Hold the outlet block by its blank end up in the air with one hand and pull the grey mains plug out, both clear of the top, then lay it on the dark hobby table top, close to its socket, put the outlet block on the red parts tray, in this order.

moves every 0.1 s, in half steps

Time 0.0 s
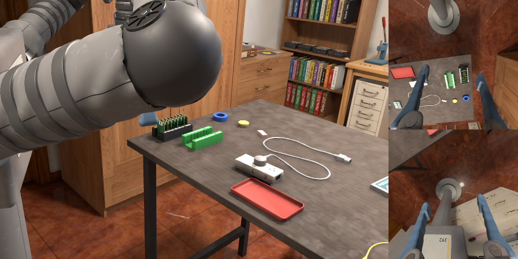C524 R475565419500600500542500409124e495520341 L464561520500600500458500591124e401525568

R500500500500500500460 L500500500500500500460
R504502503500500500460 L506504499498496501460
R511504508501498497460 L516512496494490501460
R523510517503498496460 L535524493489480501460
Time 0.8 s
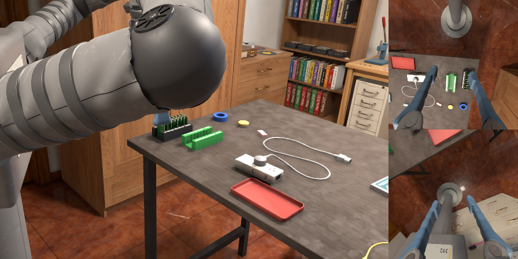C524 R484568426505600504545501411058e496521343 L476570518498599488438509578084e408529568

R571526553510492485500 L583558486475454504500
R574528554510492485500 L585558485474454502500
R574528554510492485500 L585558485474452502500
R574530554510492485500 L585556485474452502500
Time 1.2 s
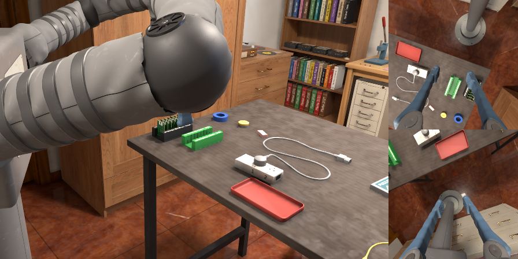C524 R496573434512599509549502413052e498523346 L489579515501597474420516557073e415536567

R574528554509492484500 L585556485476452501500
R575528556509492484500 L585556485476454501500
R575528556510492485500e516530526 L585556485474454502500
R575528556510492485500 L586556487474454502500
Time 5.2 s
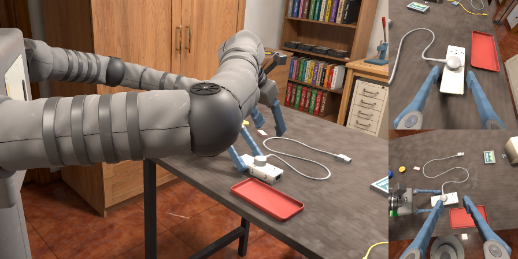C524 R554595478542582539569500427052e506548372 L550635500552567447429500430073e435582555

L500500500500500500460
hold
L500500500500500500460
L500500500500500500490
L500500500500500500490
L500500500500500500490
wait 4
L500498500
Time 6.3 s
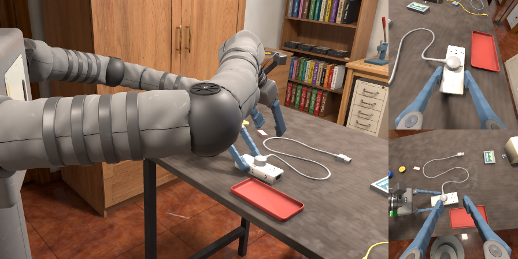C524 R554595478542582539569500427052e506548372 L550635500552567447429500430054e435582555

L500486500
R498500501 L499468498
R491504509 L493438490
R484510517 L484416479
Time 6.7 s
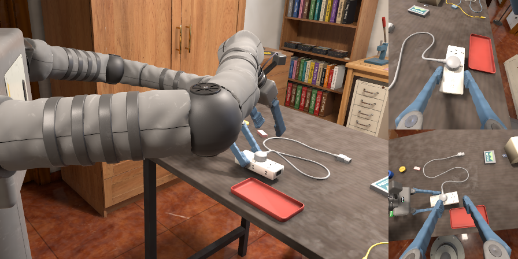C524 R554595479542582539569500427052e506548372 L549629499552567447429500429054e435580556

R476516526 L469410462500502500500
R469520532 L456418446500504500500
R465524537500498500500 L453438446
R465528537e499520528 L461458455
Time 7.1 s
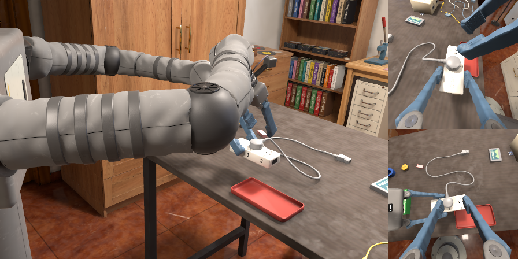C524 R549598484541582540569500427052e506549375 L543617491552567447428500430054e433573559

R474538527 L476476472
R481544519e499520514
R491544509e499510507
R496542505e499504503
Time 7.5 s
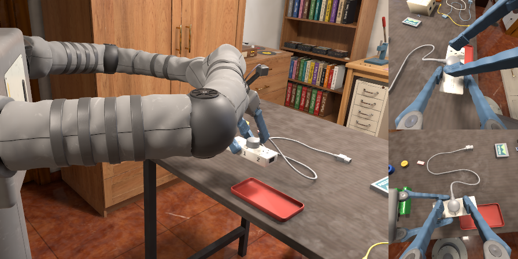C524 R546605487541582540569500428052e506552378 L541615489551567447428500431054e432572560

R498534501
R498526501
R500516500
hold
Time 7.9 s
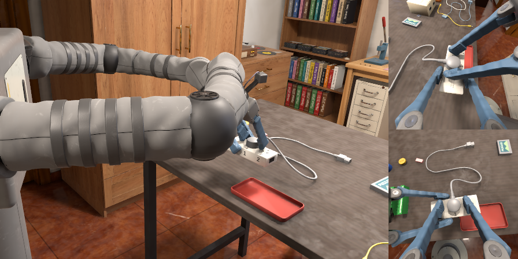C524 R546609487541582540569500428052e506553378 L541615489551567447428500431054e432572560

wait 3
R500500500500500500460
R500500500500500500460
R500500500500500500460
hold
hold
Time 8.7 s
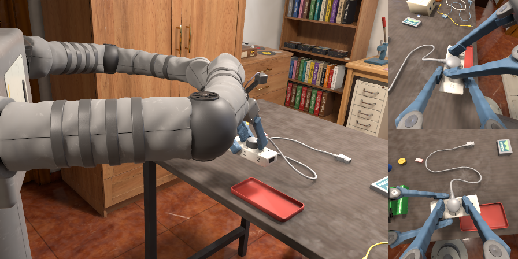C524 R546609487541582540569500428036e506554378 L541615489551567447428500431054e432572560

R500500500500500500463
hold
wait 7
R500496500
R500490500 L500502500
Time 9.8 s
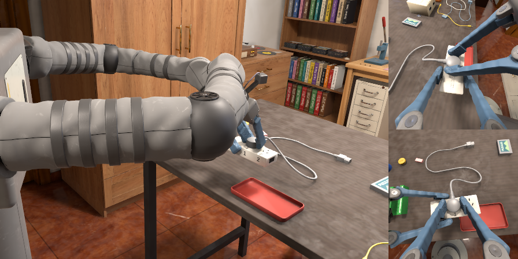C524 R546609487541582540569500428034e506554378 L541615489551567447428500431054e432572560

R499482498 L500504500
R499474498 L500508500501500502500
R499466498 L498514501504500503500
R500460500 L498520501
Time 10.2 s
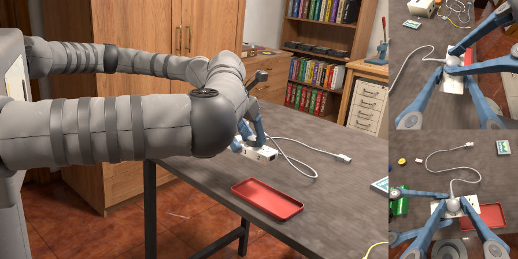C524 R546608486541582539569500428034e506552378 L541613488552566446428501431054e432572560

R500454500 L499526503
R498452501 L497532504504500507500
R498454501 L496534502
hold
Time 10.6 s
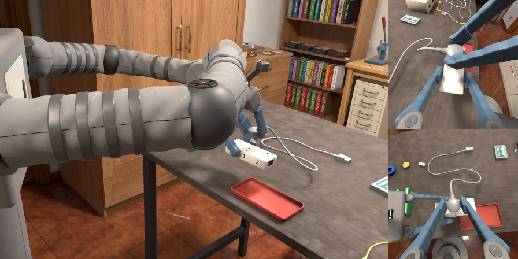C524 R546601487541582540569500428034e505549378 L540617489550568447428500431054e432573560

hold
hold
hold
hold
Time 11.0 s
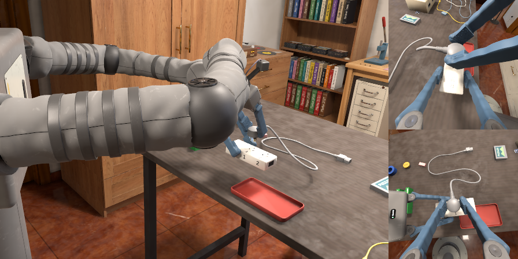C524 R546601486541582540569500428034e505548378 L540618488550569447428500431054e433573559

hold
hold
hold
hold
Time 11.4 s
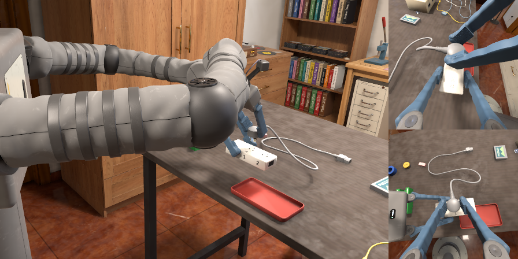C524 R546601487541582540569500428034e505548378 L540617489550569447428500431054e432573560

hold
hold
hold
hold
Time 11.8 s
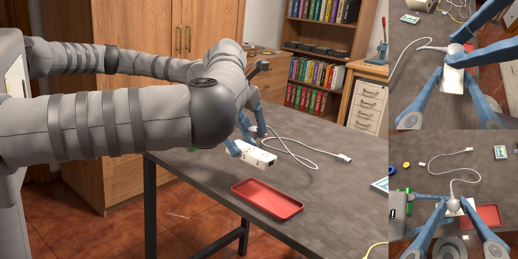C524 R546601487541582540569500428034e505548378 L540617489550569447428500431054e432573560

hold
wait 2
R516502496500504500500 L499504494
R537508492500508500500 L498510483
R567520485500514500500 L497522468500502500500
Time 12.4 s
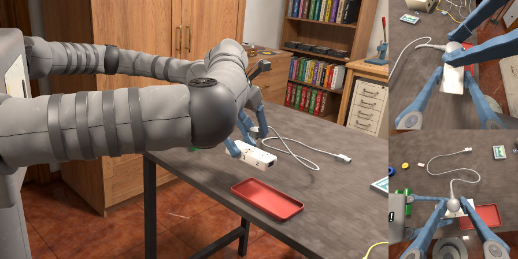C524 R548601486542582539568500427034e505549379 L540618488550569447428500431054e433573559

R591534479500518500500 L495530455500504500500
R598558476499520498500 L494534446
R590586477499520498500 L493536445499504498500
R566608483e496572518 L493530452
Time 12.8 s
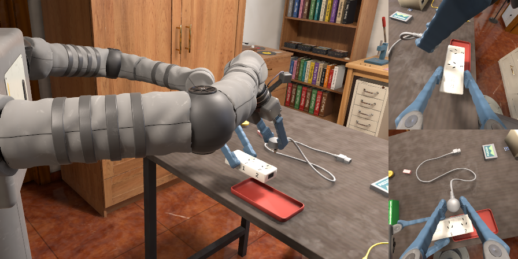C524 R562609483545582534560500420034e505553382 L540623480549569446426500432054e435576557

R540620490501510497500 L494524463
R520608494 L497514477500502500500
R507586496
R502560499
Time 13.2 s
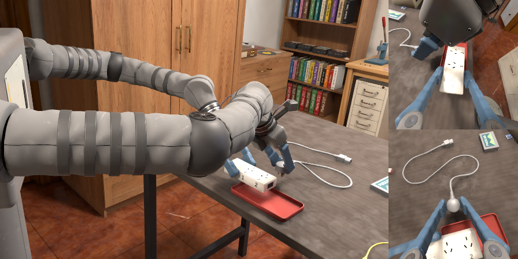C524 R568627482547582533557500418034e504564384 L539626475549568446426500433054e437577556

R499540498500500500500
hold
R500510500
R500504500
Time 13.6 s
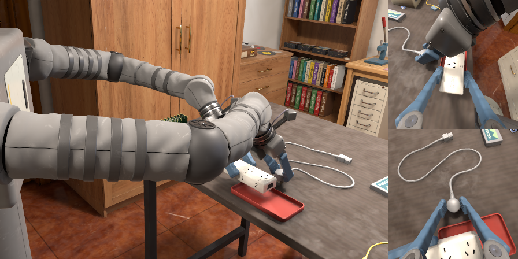C524 R568631481547582533557500418034e504567384 L539626475549568446425500433054e437577555

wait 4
R500500500500500500525
hold
hold
hold
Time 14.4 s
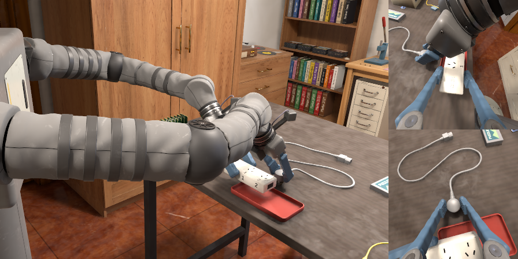C524 R568632482547582533557500418036e504567384 L539626475549568446425500433054e437577555

hold
hold
hold
hold
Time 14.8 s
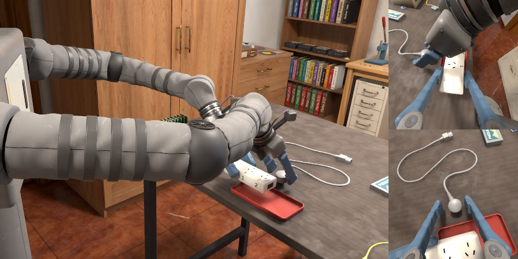C524 R568632481547582533557500418059e504567384 L539626475549568446425500433054e437577555

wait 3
R500496500
R500488500
R500470500
R501452497 L501498497
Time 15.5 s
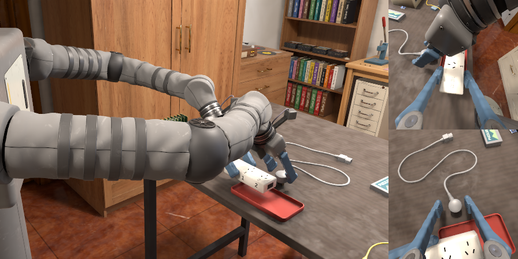C524 R568630482547582533557500418059e504566384 L539626475549568446425500433054e437577555

R504428486504504503500 L511500487
R507412471506510503500 L524502472
R515406447511520508500 L540508452
R519408429515528512500 L550514440500498500500
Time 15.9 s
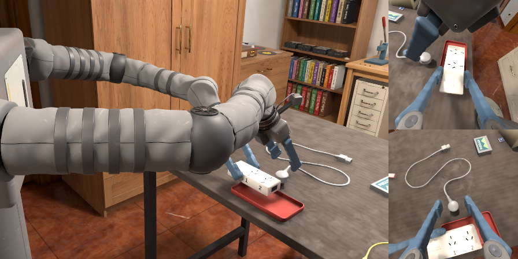C524 R568618478547582533553503415059e505559379 L542627472549568446425500433054e440578553

R525414419516530514500e506468427 L544522450
R523426420516530514500 L530530466
R517440434515524510500 L515532485
R513458452511518508500 L505530493
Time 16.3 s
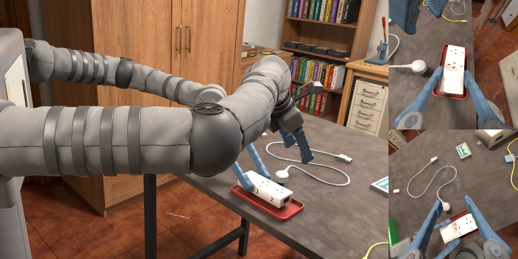C524 R572605465547582533538515409059e506554368 L548631465549569446426500433054e446581546

R509474470 L502522499
hold
hold
hold
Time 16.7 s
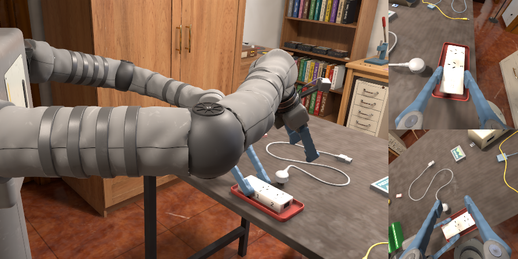C524 R573602462547582533534518408059e506553365 L548634465549568446426500433054e446582546

hold
L500500500500500500510
L500500500500500500504
hold
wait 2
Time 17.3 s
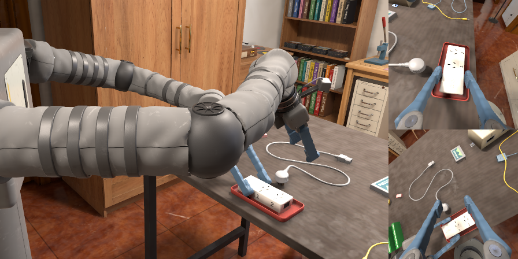C524 R573602462547582533534518408059e506553365 L548634465549568446426500433058e446582546

hold
hold
L498494501
L498484501
L496464505
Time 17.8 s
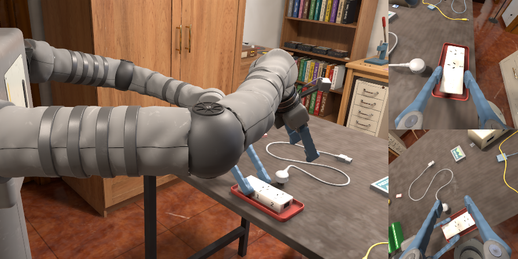C524 R573602462547582533534518408059e506553365 L548632465549568446426500433058e446582546

L491444509
L482418521
L470400534
L462392543
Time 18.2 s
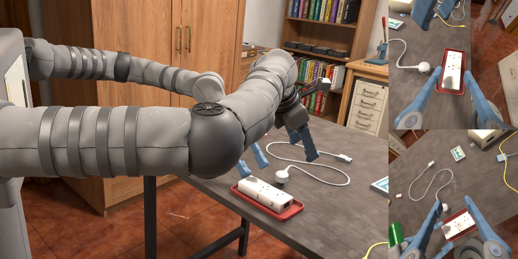C524 R573602462547582533534518408059e506553365 L545619469550568446426500433058e444576550

L457396547
L461418541
L469438532
L481464519
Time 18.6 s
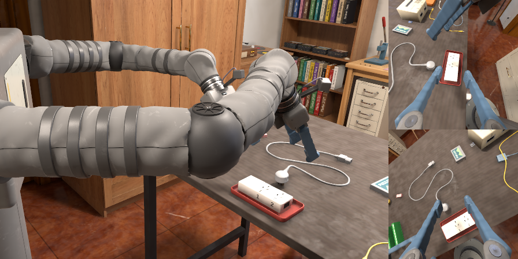C524 R573602462547582533534518408059e506553365 L539606475550568446426500433058e438569557

L491482509
hold
hold
hold
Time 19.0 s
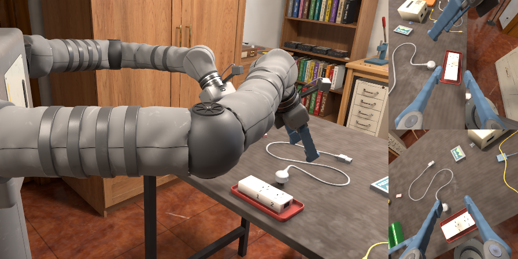C524 R573602462547582533534518408059e506553365 L538605476549568446426500433058e437568558

hold
hold
hold
hold
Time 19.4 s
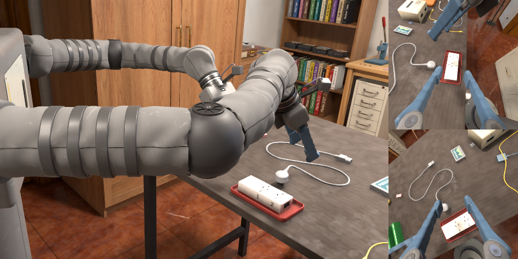C524 R573602462547582533534518408059e506553365 L538605476549568446426500433058e437568557

hold
hold
hold
hold
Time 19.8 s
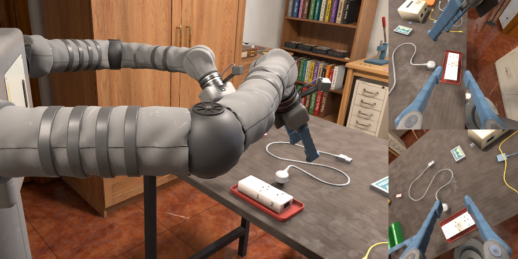C524 R573602462547582533534518408059e506553365 L538605476549568446426500433058e437568557

done
